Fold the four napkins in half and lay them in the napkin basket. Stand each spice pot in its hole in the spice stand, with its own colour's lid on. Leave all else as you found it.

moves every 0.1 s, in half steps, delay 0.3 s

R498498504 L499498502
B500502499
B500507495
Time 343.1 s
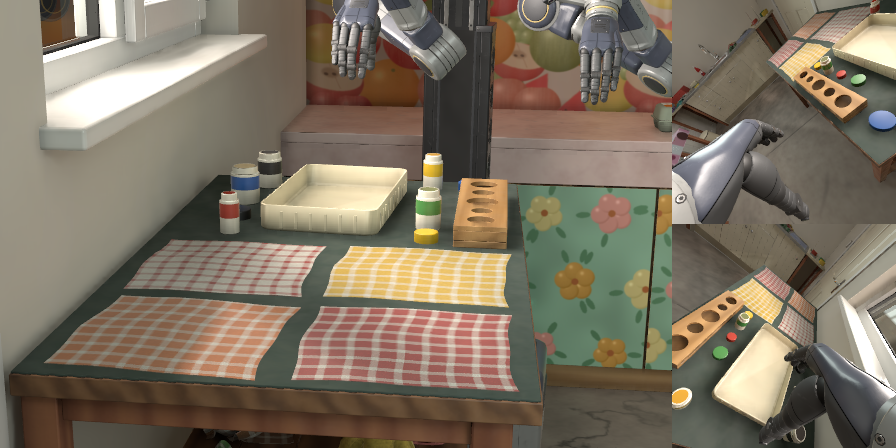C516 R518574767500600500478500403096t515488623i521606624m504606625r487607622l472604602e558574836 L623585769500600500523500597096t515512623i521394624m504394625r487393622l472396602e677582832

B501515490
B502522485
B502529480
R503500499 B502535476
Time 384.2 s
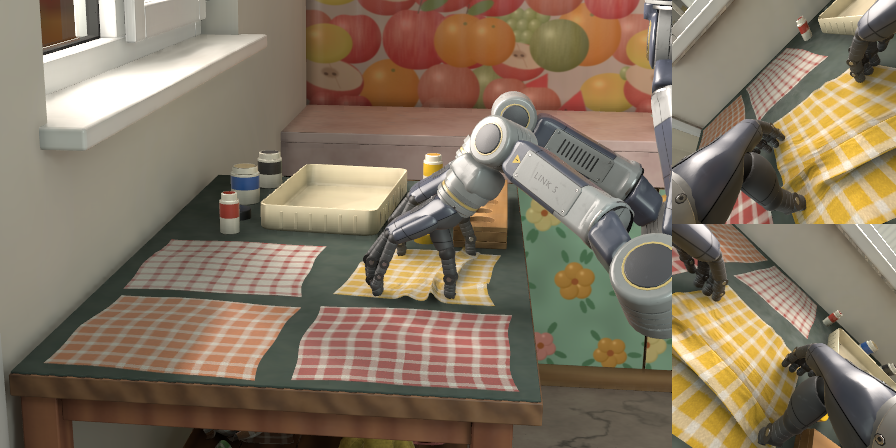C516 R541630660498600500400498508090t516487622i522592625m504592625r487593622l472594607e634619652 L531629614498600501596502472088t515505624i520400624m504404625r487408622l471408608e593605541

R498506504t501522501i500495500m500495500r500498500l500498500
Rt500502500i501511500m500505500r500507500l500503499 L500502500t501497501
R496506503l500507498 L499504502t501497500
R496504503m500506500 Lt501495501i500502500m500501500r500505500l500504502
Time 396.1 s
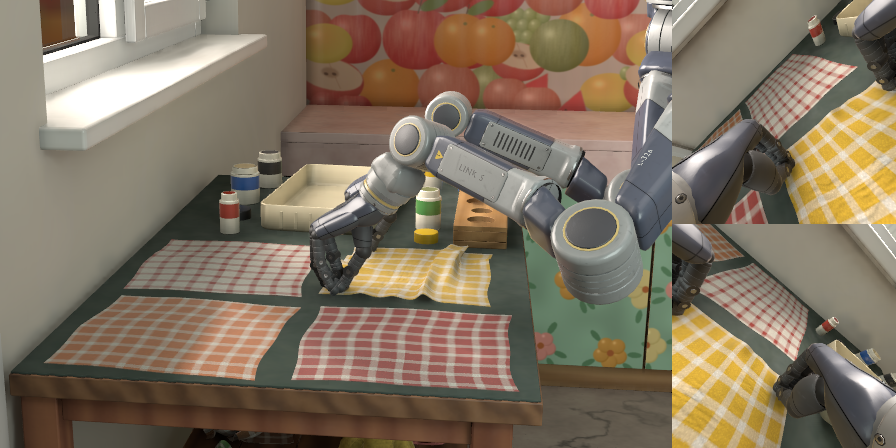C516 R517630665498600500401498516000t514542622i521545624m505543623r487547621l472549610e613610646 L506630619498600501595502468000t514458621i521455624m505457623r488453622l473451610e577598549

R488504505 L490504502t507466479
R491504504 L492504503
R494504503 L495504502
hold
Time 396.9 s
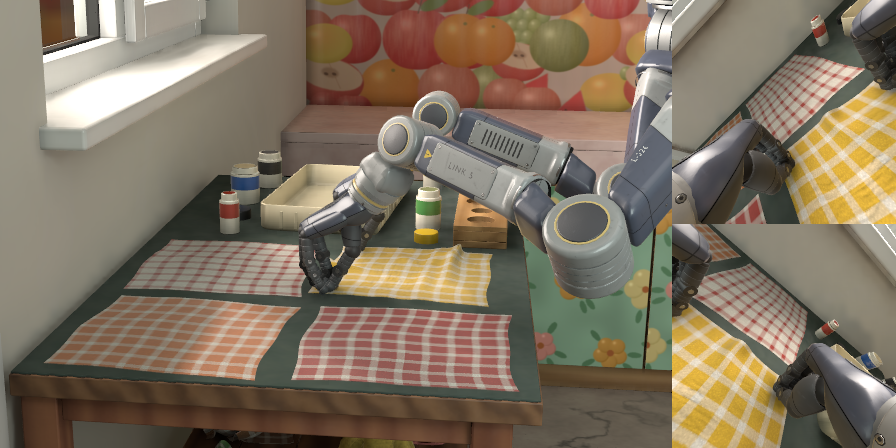C516 R512630666498600500401498516000t514542622i521545624m505543623r487547621l472549610e609608646 L502630620498600501595502468000t514458621i521455624m505457623r488453622l473451610e575597551

R499486502t507536478 L499486502
R504482502 L504482502
R504486502m501490493 L504486502i496524486
Li497521488m500505495r500496500l500498500
Rt506531482i498483490m500495495r500504500l500502500 Lt505473484i498516491m499503496l500496500
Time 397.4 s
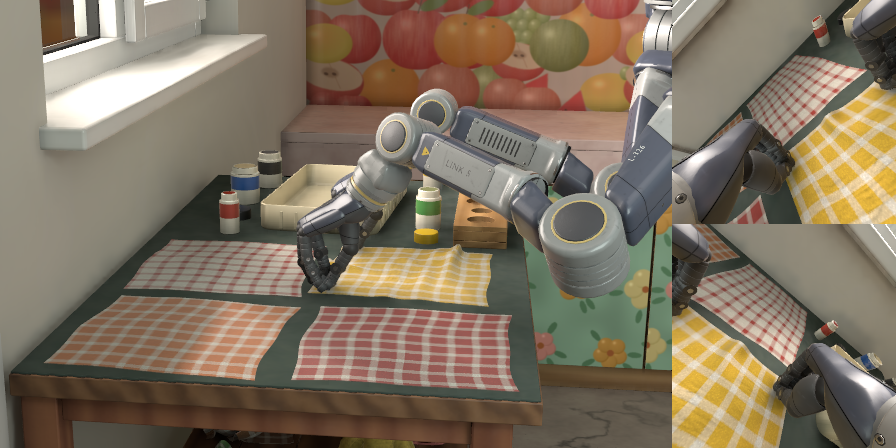C516 R512629667498600500401498516000t514542621i521546624m505544624r487547621l472549610e608607646 L501629620498600501595502468000t514457621i521454624m505456623r488453622l473451610e575596551

R502500501t505524487i499487493m500498497l500503500 Lt503481490i499512494m499501498
Rt504517491i499491495m500499498 Lt502489494i500508496m499500500
Rt504514492i501490495m501499499r500502501l500503500 L504498500t502495496i502506497m500498501r500499500l499498500
R509496500t502502497i502500499m500506501r500507501l498508501 L509496500t502504500i505498501m499491503r499492501l498492501
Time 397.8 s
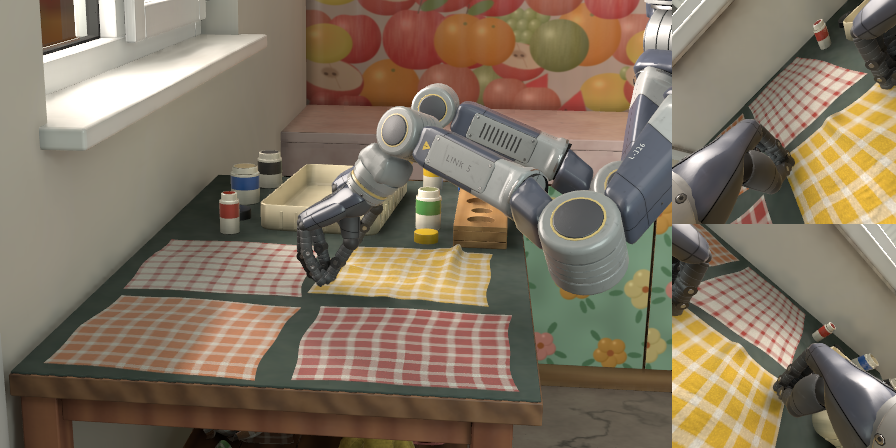C516 R512627667498600500401498516000t513544621i521546624m503545624r487547621l472550610e608607646 L502627620498600501595502468000t514456621i521452625m505455623r488451622l473450610e574596551

R513494500500498500500t500479503i500521504m500525504r498518502l498521502 L513494500t500523503i503479504m499475504r499478501l498481502
R521492499500496500500t499461505i500537505m499534503r499529501l500529500 L521490499t499534503i503467503m499467503r500475500l500472500
R525490500500496500500i500533502m500525501r501522500l502524499 L526488498500502500500t500531502i501471501m500473500r501475499
R526490498500496500500t500478501i499521499m501516499r502513499l502514498 L526490498t500518501i498479499m501483499
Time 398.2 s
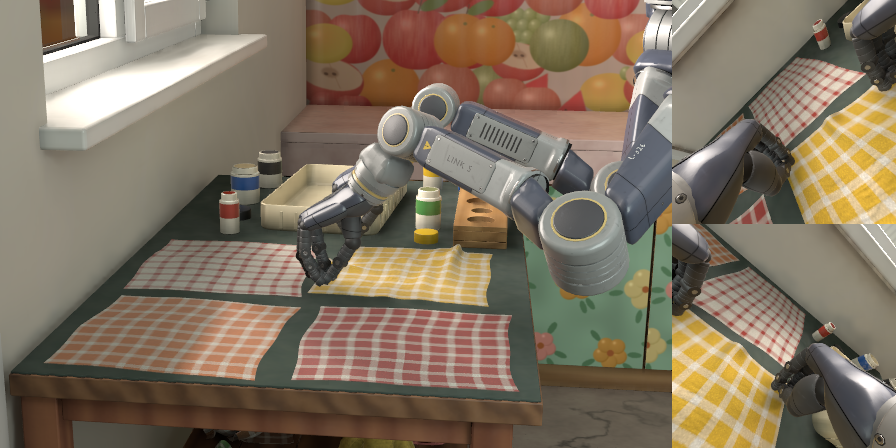C516 R513627666498600500401498516000t514548619i525545623m503549624r487552622l472554610e608607646 L502627620498600501595502468000t514458620i522451625m503452624r487448622l472446610e575596550

R526492498500496500500i498508498r501508499l501506499 L528492499t501506500i498492498m501493499l501493499
R526494498500496500500t501498500r500505499 L528494499498500499500i498497498
R525494500500496500500i499500499m501502499 L526494498498502499500t501499500m501500499
R526494498498496499500i499499499 L526496498i499500499e508500489
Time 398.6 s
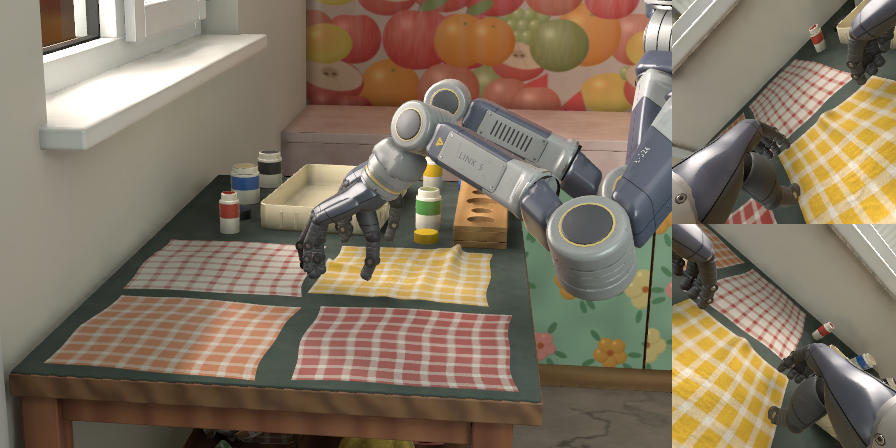C516 R517625666498600500401498513055t513511624i524582627m502579626r488579622l472583610e611609646 L507625619498600501595502468057t514491623i523418628m502418626r487419622l472419610e577597549

R526498498499496497500 L526496498t500499501i500501500
R526498498t500501501 L527496496t500499501i500501500
R527500496500498500500t501501501i499500500m500499500 L529500497
R530502495e523508499 L531502496
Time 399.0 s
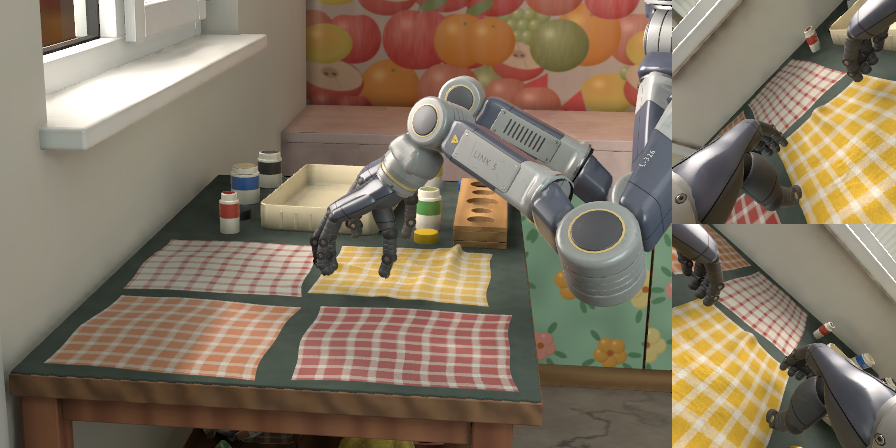C516 R523624665498600500400498510060t514509624i522584626m504584626r488583622l472586610e615611646 L513624619498600500594502467060t514491623i521415626m503416625r488416622l472415610e579598547

R531502496 L530502495
R530502495 L530502495
R529506497 L529506497
R524506497 L524506497
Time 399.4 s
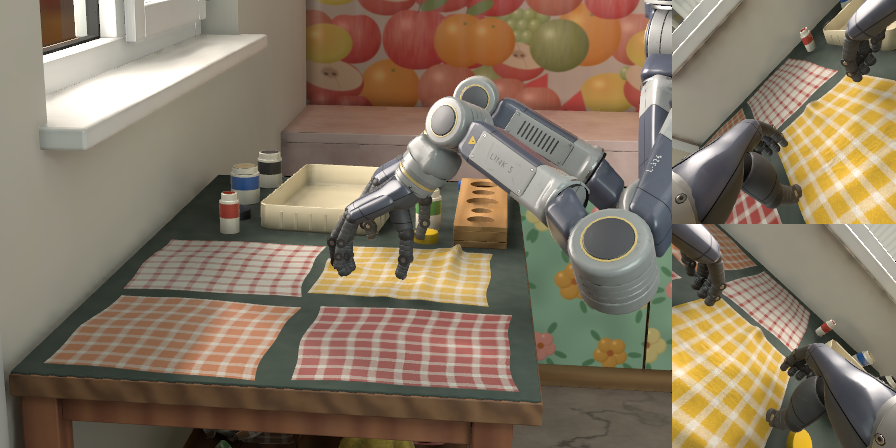C516 R528624664498600500400498508059t515510625i521584626m504583625r488584622l472586610e619613647 L519624617498600500594502467059t514490624i521416626m504416625r488416622l472415610e582600545

R520506497 L519506499
R514510498 L513510500
R509514500 L509514500
R504512502 L504512500
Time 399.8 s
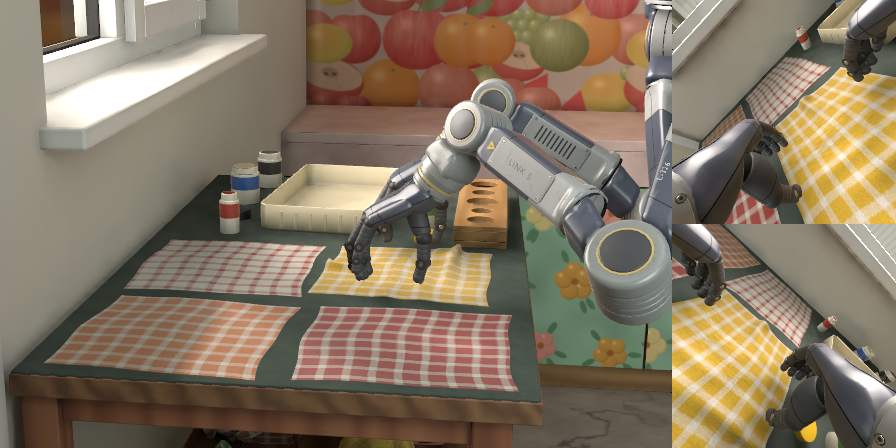C516 R534625663498600500400498508059t515510625i521584626m504583625r488584622l472586610e625616648 L524625616498600500594502467059t514490624i521416626m504416625r488416622l472415610e587603543

R502510501 L503508499
R503506499 L503504499e500496496
hold
hold
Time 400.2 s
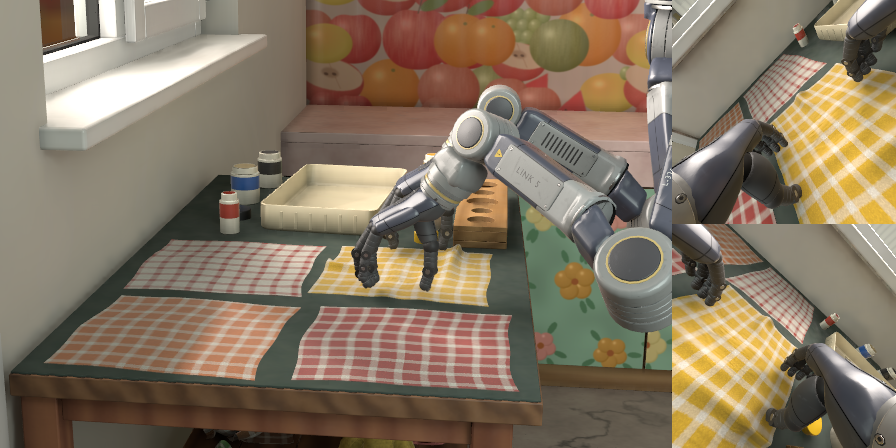C516 R536628663498600500400498508059t515510625i521584626m504583625r488584622l472586610e627617650 L526628616498600500594502467059t514490624i521416626m504416625r488416622l472415610e589605543

hold
L501500503
R502502501 L501502503
R502506501
R502508501 L502502501
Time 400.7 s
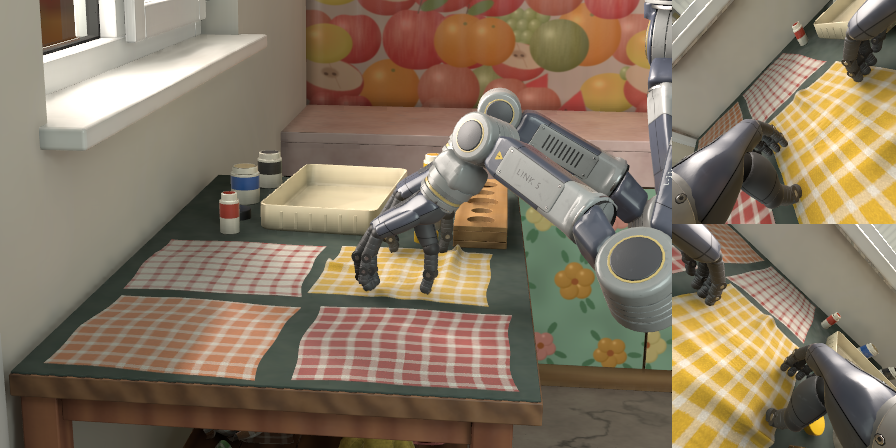C516 R536629662498600500400498508059t515510625i521584626m504583625r488584622l472586610e628618651 L526628616499600500594501467059t514490624i521416626m504416625r488416622l472415610e589604543

R501508503 L502502501
Rt500501500 L502502501
L502502501
R504506502t500501500 L502502501
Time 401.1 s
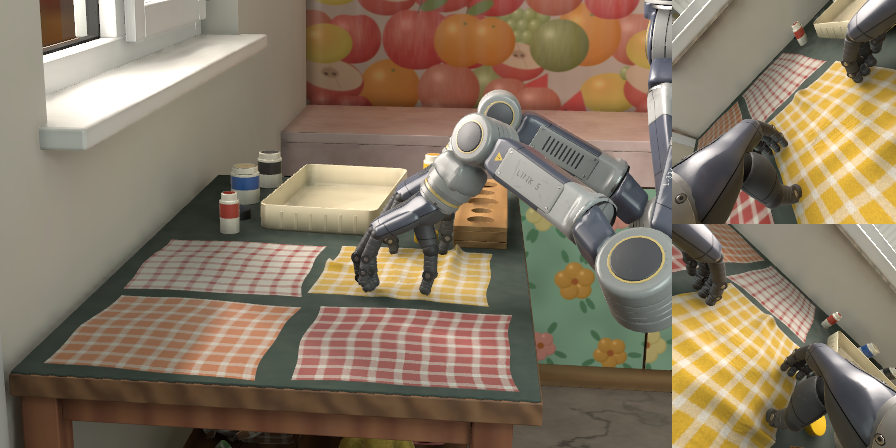C516 R536629662498600500400498508059t515510625i521584626m504583625r488584622l472586610e628618651 L526629616499600500594501467059t514490624i521416626m504416625r488416622l472415610e590604543

L502504501
Lt501499500
R501504503
hold
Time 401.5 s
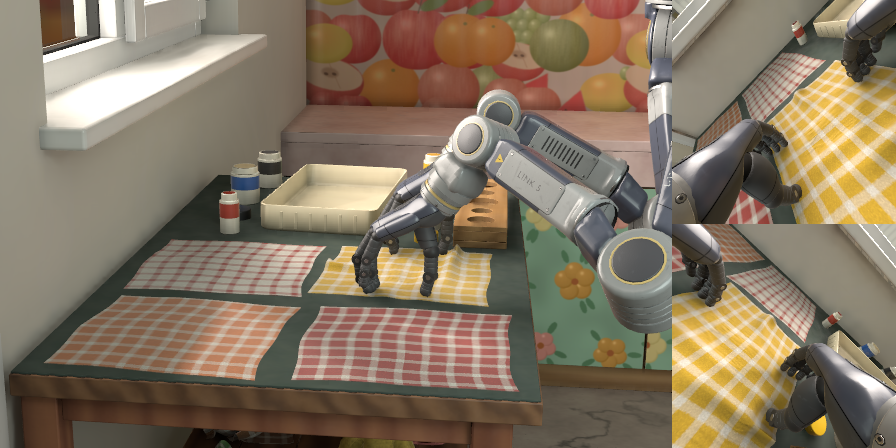C516 R536629662499600500400499508058t515510624i521584626m504583625r488584622l472586610e628618651 L526629616499600500594502467059t514490624i521416626m504416625r488416622l472415610e590605543

R501506503t500501500
Lm501501500
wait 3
Lm500501500
hold
Rm500501500
hold
Rt500506500i500496500m500495500r500495500l500496500 Lt500494500i500504500m500505500r500505500l500503500
Rt500505500
Ri500495500r500495500 Li500505500r500505500l500503500
Rt500505500i500495500m500495500r500495500l500497500 Li500505500m500505500r500505500l500503500
Rt500505500i500495500m500495500r500495500l500497500 Li500505500m500505500r500505500l500503500
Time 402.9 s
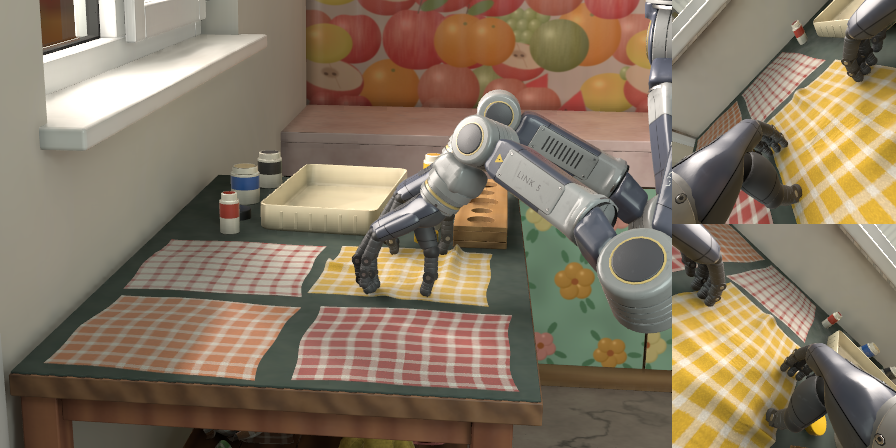C516 R536629662499600500400499508057t515510624i521582626m504582625r488581622l472583610e628618651 L526629616499600500594501467057t515490624i521418626m504418625r488419622l472416610e590605543

Rt500501500i500494500m500495500r500495500l500496500 Lt500499500i500505500m500505500r500505500l500503500
Ri500494500m500495500r500495500l500497500 Li500506500m500505500r500506500l500503500
R501504503i500494500m500495500r500495500l500496500 Li500506500m500505500r500506500l500503500
Ri500494500m500494500r500495500 Li500507499m500505500r500506500l500503500
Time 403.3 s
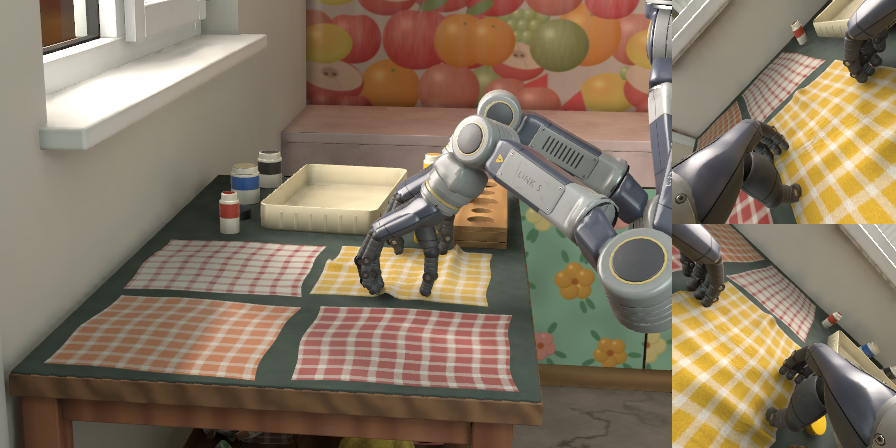C516 R536629662499600500400499508050t515510624i521576626m504576625r488575622l472579610e628618651 L526629616499600500594501467051t515489624i521422626m504423625r488425622l472420610e590605543

R502506501i500494500m500494500r500495500l500496500 Li500508499m500505500r500506500l500503500
Ri500494500m500494500r500495500l500496500 Lm500505500r500506500l500503500
Ri500493499m500494499r500495500l500496500 Li500505500m500505500r500506500l500503500
Ri500493499m500494499r500495500l500495500 Li500504500m500506500r500506500l500504500
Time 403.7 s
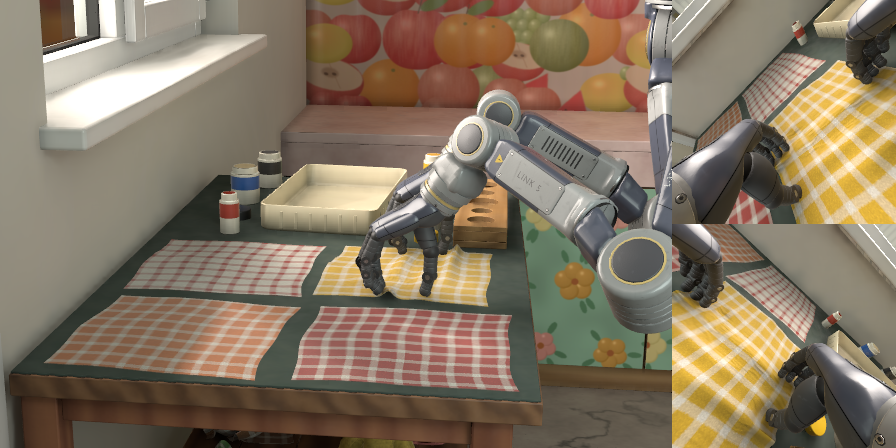C516 R536629662499600500400499508046t515509624i521569626m504571626r488569622l472575610e628618651 L526629616498600501594502467048t514491624i521427626m504428625r488432622l472424610e590605543

Ri500493499m500494499r500495500l500495500 L502506501i500505500r500506500l500504500
Ri500495500m500495500r500495500l500494500 Li500505500m500506500r500506500l500504500
Ri500496500m500496500r500495500l501494500 Li500505500m500501499r500506500l500505500
Ri500496500m500496500r500495500l501494500 Li500506500r500506499l500506500
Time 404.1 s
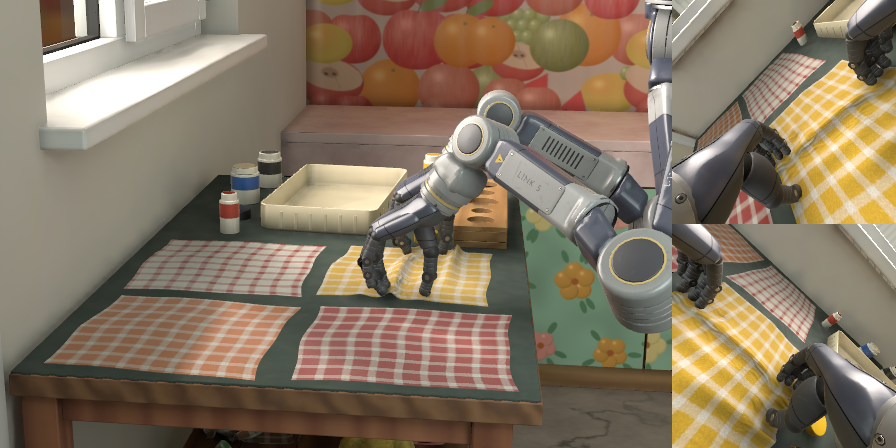C516 R536629662499600500400499508038t515510624i521562625m504564625r488563622l472570610e628618651 L526629616498600501594502467043t514490624i521433625m504432626r488439622l472428610e590605543

Ri500495500m500495500r500495500l500494500 L504504500i500506499r500506499l500506500
Ri500494500r500495500l500494500 Lr500506500l501506500
Ri500493499m500495500r500495500l500494500 L504506500t501491500m500501500r500494500l501505500
Ri500498499m500495500r500495500l500494500 Lt501487499i499505498m500503499r500493500
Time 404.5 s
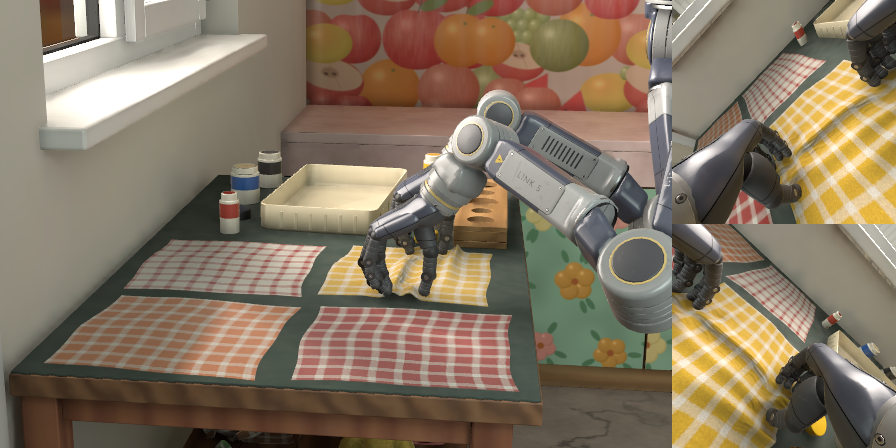C516 R536629662498600500400499508034t515510624i521558626m504559625r488557622l473563610e628618651 L526629616498600501594502467039t514490624i522436626m504434625r488446622l472434610e590605543

Rm500495500r500495500l500494500 Lt501487499i499503499m500503500
Rm500495500r500495500l500494499 L499504502t501487499i499503499m500503500r500499500l500502499
Rm500495500l500495499 Li500503500m500503500
R501508503t501509500i500499500m500499500r500499500 Lt501490499i500503500m500503500r500502500l500503500
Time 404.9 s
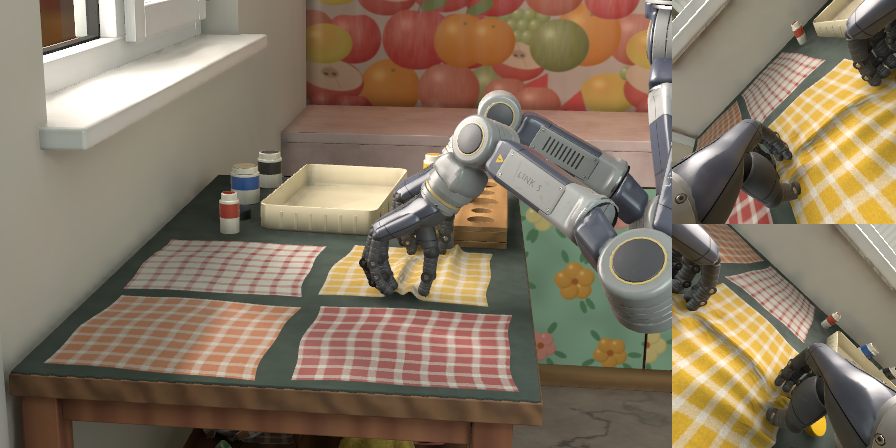C516 R536629662498600500400498508027t515511624i521554625m504553625r488551622l472555610e628618651 L526629616499600500594501467032t514486624i521442624m504435624r488443621l473440610e590605543

R504508502t501515499i500496499m501498499 Lt501489499i500503500m500503500r500503500
Rt501519498i500494498m501498498r500500499 Li500503500m500503500l500503500
Rm500496498r500499500 Lt501490499i500503500m500503500r500503500l500503500
Rt501515498i500496499 Li500503500m500503500r500503500l500503500
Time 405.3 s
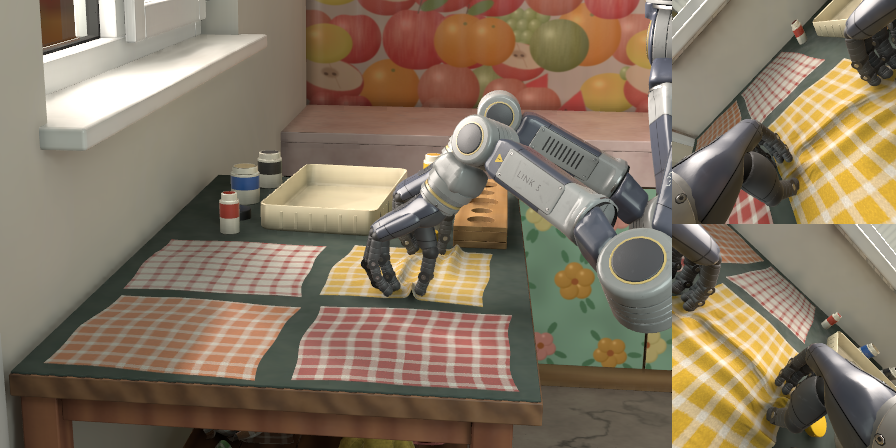C516 R536629662498600500400498508026t515511624i521555625m504550626r487547622l472550609e628618651 L526629616499600500594501467024t515481624i521446624m504438625r488444621l473442609e590605543

Rt501512499m500497500 Lt501491499i500503500m500503500r500503500l500503500
R498506504t501511499i500498500 Lt501491499i500503500m500503500r500503500l500503500
Rt501511499i499498500m500498500 Lt501491499i500503500m500503500r500503500l500503500
Rt501512498i499496500m500498500 Lt501491498i500504499m500504499r500504500l500503500
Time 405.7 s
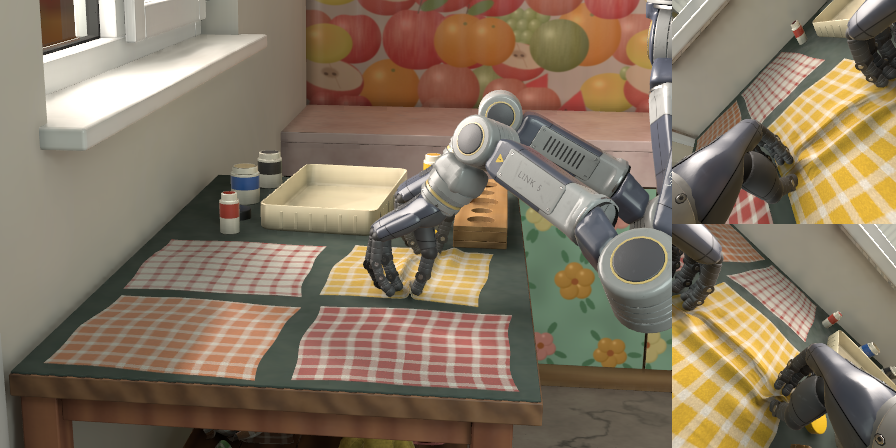C516 R537630662499600500400499508011t515522624i521549624m504547624r487547622l472549609e628618651 L526629616499600500594501467016t515476624i521449624m504442625r488447622l473446609e590605543

Lt501491498i500504499l500503500
Rt501511498i500496499 Li500504499m500503499
Rt501511499i500496499 Lm500502500
Lt500495499
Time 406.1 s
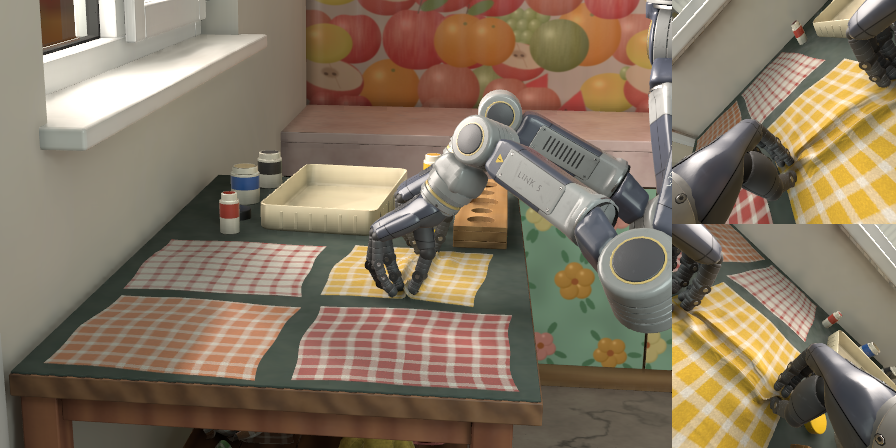C516 R537629662499600500400499508005t515525624i520547624m504545624r487547622l472549609e628618651 L526630616499600500594501467006t515470623i521452624m504446624r487451622l472449609e590605543

Rt501510498 Lt500494499m500501500
Rt501511498 Li500503499m500502500
hold
Lt500494499
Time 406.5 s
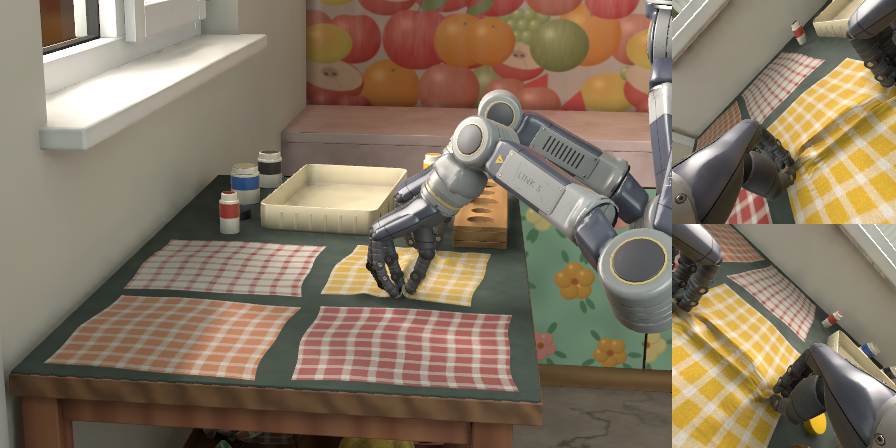C516 R537629662499600500400499508001t515527624i520542623m504544624r487547622l472549609e628618651 L526630616499600500594501467003t515469623i521454624m504448624r488453622l472451609e590605543

Lt500493499i499504499m500502500
Rt501514496i500498499m500499499 Lt501488498i499505498m500503500
R499504502t501516496m500498499 L500500500t501487496i499506497m500503499
Ri500497499 Lt501486496m500503499
R499502502 Lt501486496
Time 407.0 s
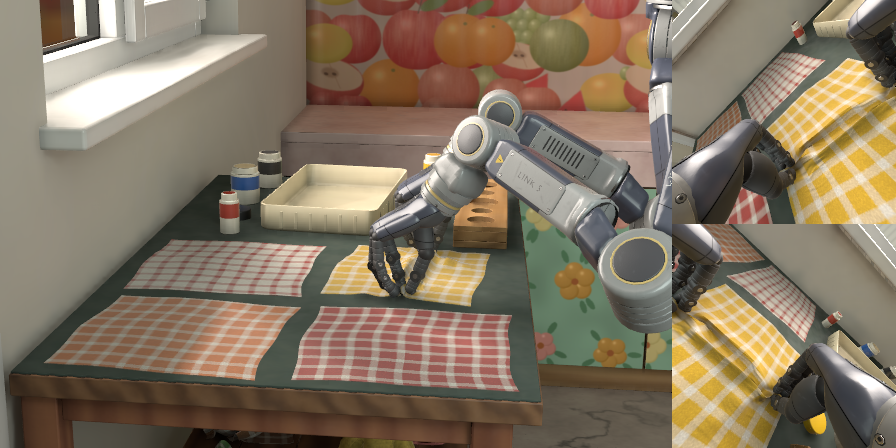C516 R537629662499600500400499508000t515528625i520542623m504544624r487547622l472549609e628618651 L526630616499600500594501467001t515468624i521455624m504450624r488453622l472451609e590605543

hold
hold
Rt501514496
L501500503
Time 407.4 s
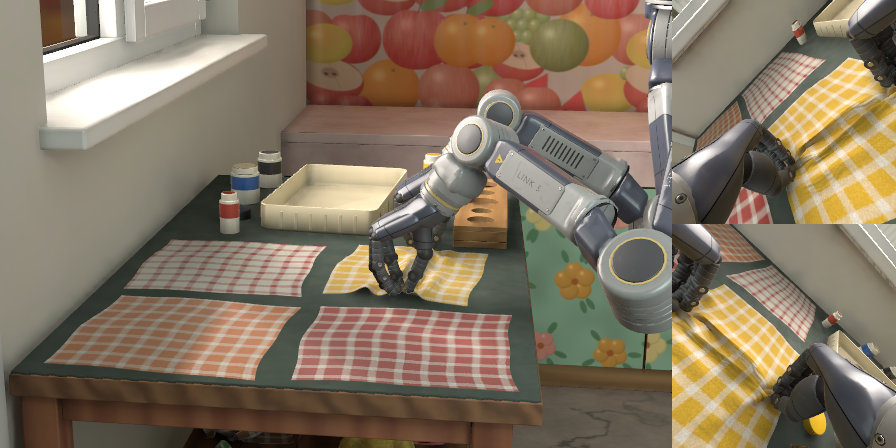C516 R536629662499600500400499508000t516530624i521543623m504544624r487547622l472549609e628618651 L526630616499600500594501467000t516466623i522453625m504453623r488453622l472451609e590605543

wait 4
R501496503 L502494501
R501488503 L502488501
R502482501 L502480501
R502476501 L504474502
R502474501 L504474502
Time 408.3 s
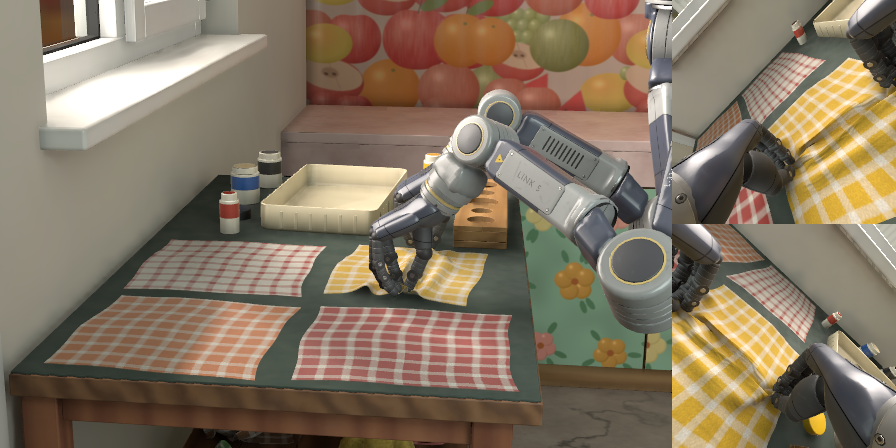C516 R536629662499600500400499508000t516531624i521543623m504545624r487547622l472549609e628618651 L526629616499600500594501467000t516465624i522452625m504454623r488453622l472451609e590605543

R502474501 L502474501
R502476501 L502474501
R502476501 L501476503
R504474502 L502476501
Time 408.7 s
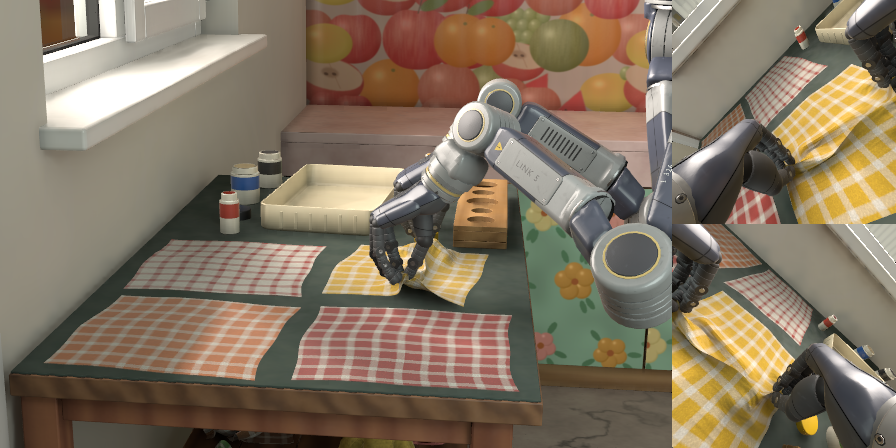C516 R536624662498600500400498508000t516532624i521544623m504545624r487547622l472549609e626616649 L526624616499600500594502467000t516465624i522452625m504453623r488453622l472451609e588603543

R503474504 L502476501
R502478501 L502478501
R500482500 L504480502
R502488501 L502484501
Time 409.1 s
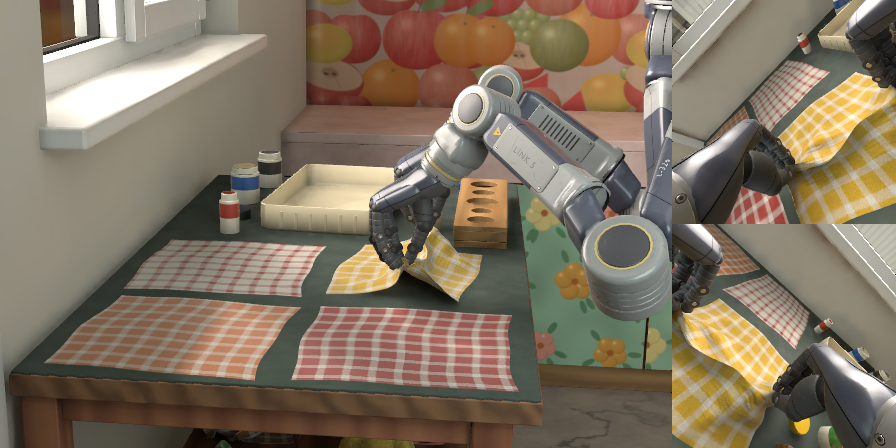C516 R536619662498600500400498508000t516532624i521544623m504545624r487547622l472549609e623614647 L526619616499600500594501467000t516465624i522452625m504453623r488453622l472451609e585601543

R504492502 L502490501
hold
hold
hold
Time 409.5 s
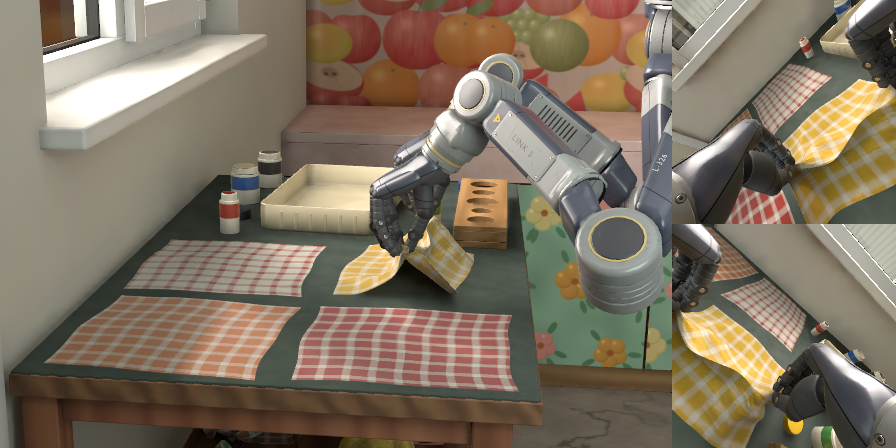C516 R536615662498600500400498508000t516532624i521544623m504545624r487547622l472549609e621612645 L526615616499600500594502467000t516465624i522452625m504453623r488453622l472451609e583599543

R502490501 L502490501e493488496
R501478503 L502478501
R501468503 L502468501500502500500
R502462501 L499462502
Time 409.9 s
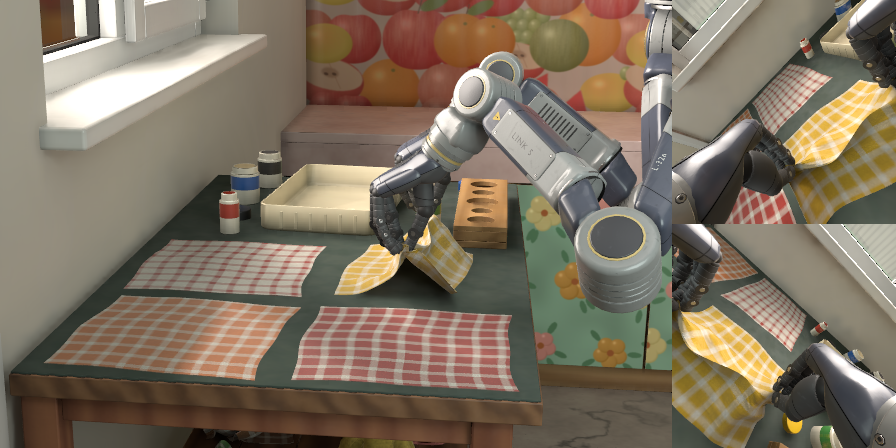C516 R536614662498600500400498508000t516532624i521544623m504545624r487547622l472549609e620612645 L526614616499600500594501467000t516465624i522452625m504453623r488453622l472451609e582598543

R503462504e477474479 L500462500
R501462503 L502462501
R501462503 L500462500
R500464504 L499464502
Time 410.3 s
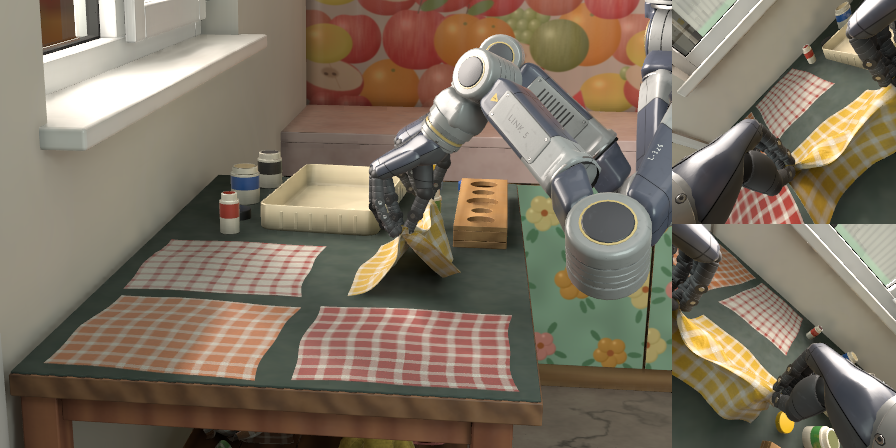C516 R536607663498600500400498508000t516532624i521544623m504545624r487547622l472549609e617609643 L526607616499600501594502466000t516465624i522452625m504453623r488453622l472451609e579594543

R498466504500502500500 L498466504
R498468504 L497466501
R495468504 L495466502e484474501
R491466504 L489466503e481472501
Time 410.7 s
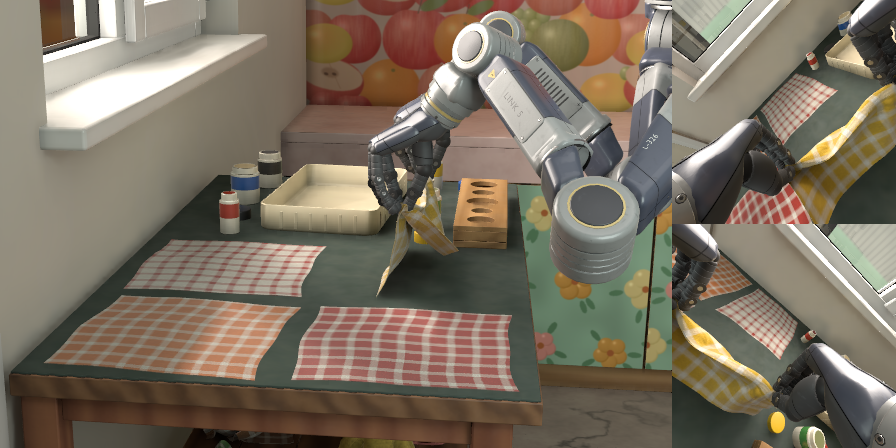C516 R536599663498600500400498508000t516532624i521544623m504545624r487547622l472549609e611603639 L525599616499600501594501466000t516465624i522452625m504453624r488453622l472451609e575590543

R484466505 L482468504
R477470509 L477468506499502502500
R473474508 L473474508
R473480508 L471480508
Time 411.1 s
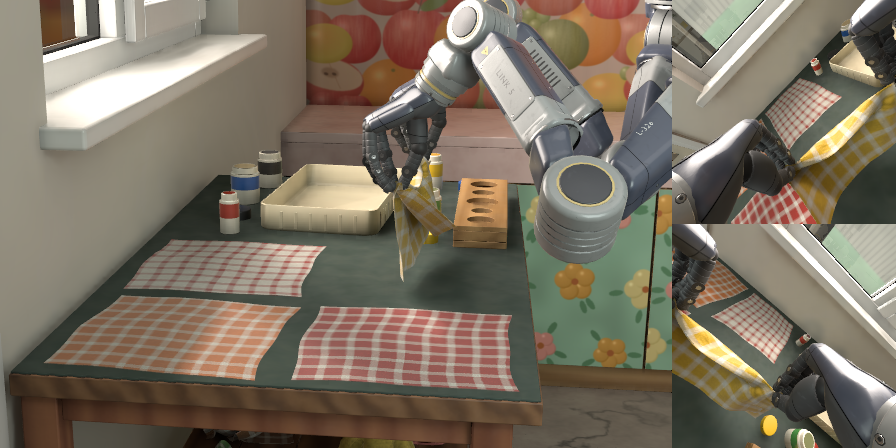C516 R534592664498600500400498509000t516532624i521544623m504545624r487547622l472549609e606598637 L523592616499600501594501466000t516465624i522452625m504453624r488453622l472451609e571584544

R473488508 L473486508
R472492506 L471492508
R471496508 L469496507
R469496508 L469496508
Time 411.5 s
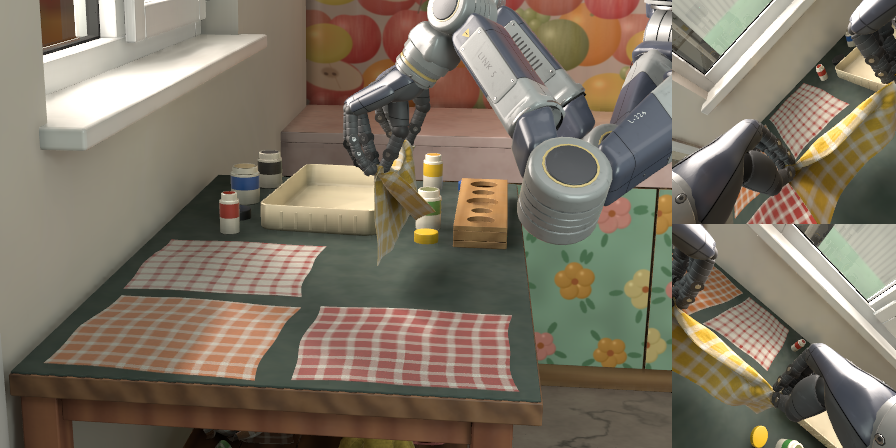C516 R527587665499600500400499509000t516532624i521544623m504545624r487547622l472549609e600592638 L517587617498600500594502465000t516465624i522452625m504453624r488453622l472451609e567580547

R470498509e485484503 L471496508
R476498508 L476498508
R484498505 L481498506
R489498503 L488498505
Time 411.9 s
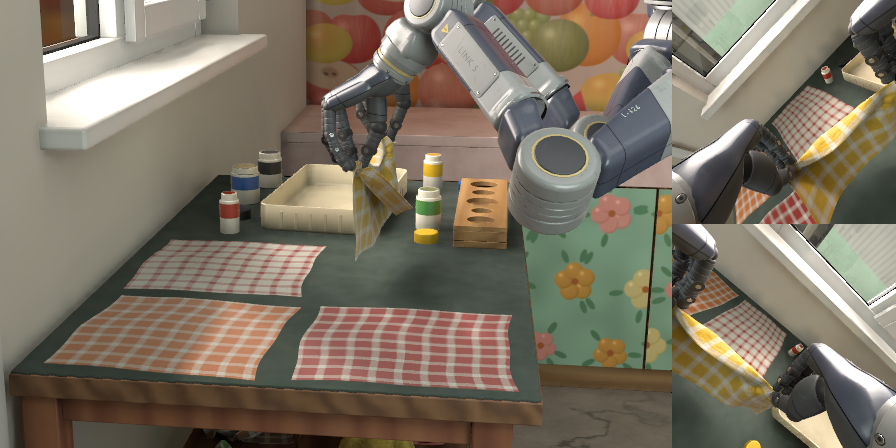C516 R520586667499600500400499509000t516532624i521544623m504545624r487547622l472549609e595589639 L509586619498600500594502465000t516465624i522452625m504453624r488453622l472451609e565578549

hold
hold
R502500501
hold
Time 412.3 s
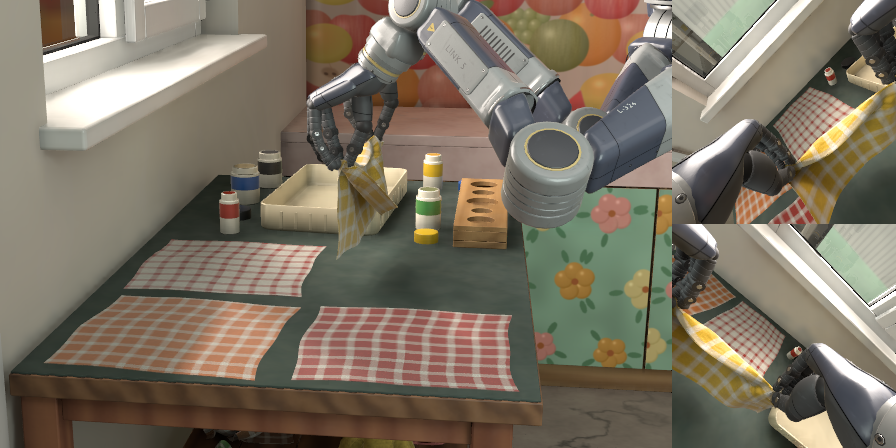C516 R516586667499600500400499509000t516532624i521544623m504545624r487547622l472549609e593586640 L505586620498600500594502465000t516465624i522452625m504453624r488453622l472451609e563576551

hold
hold
hold
hold
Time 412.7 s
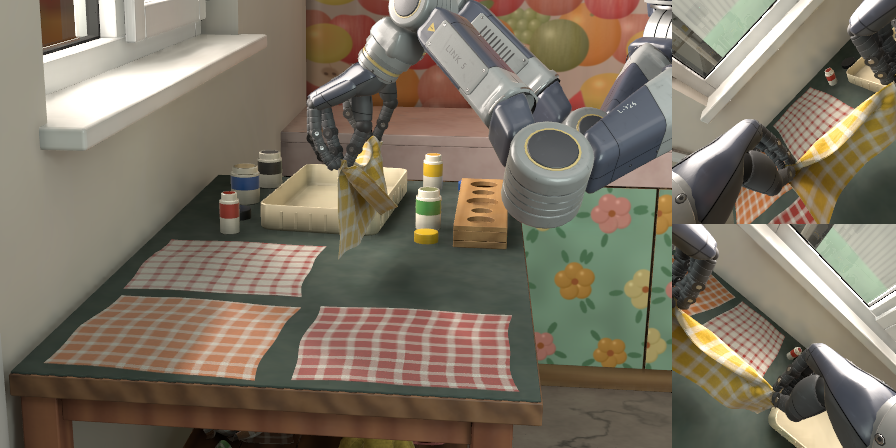C516 R516586667498600500400498509000t516532624i521544623m504545624r487547622l472549609e593586640 L505586620498600500594502465000t516465624i522452625m504453624r488453622l472451609e563576551

hold
hold
hold
hold
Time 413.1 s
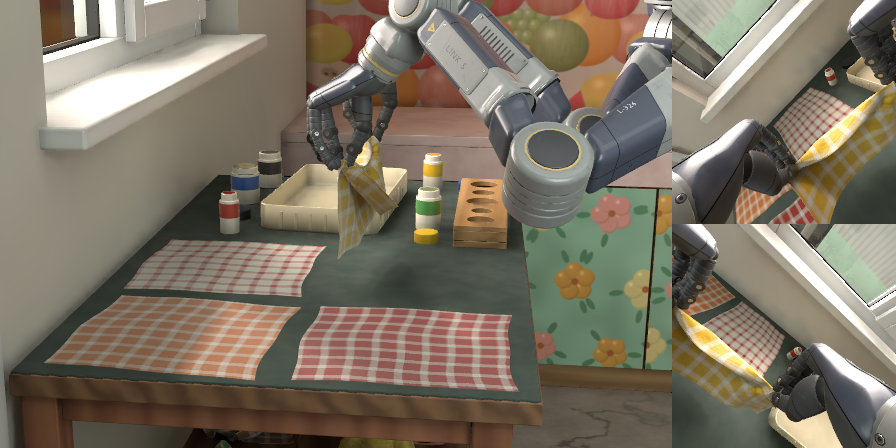C516 R516586667498600500400498509000t516532624i521544623m504545624r487547622l472549609e593587640 L505586620498600500594502465000t516465624i522452625m504453624r488453622l472451609e563576551

B500498500
B500492500
B500481500
B500470500
B500460500
B500451499
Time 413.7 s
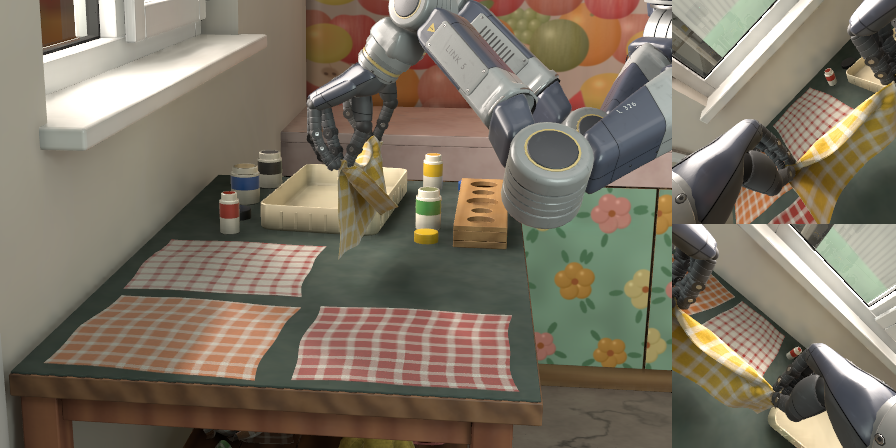C516 R516586668499600500400498509000t516532624i521544623m504545624r487547622l472549609e593587641 L505586620498600501594502465000t516465624i522452625m504453624r488453622l472451609e563576553

R503498504 B500445499
B500440500
B500437500
B500435500
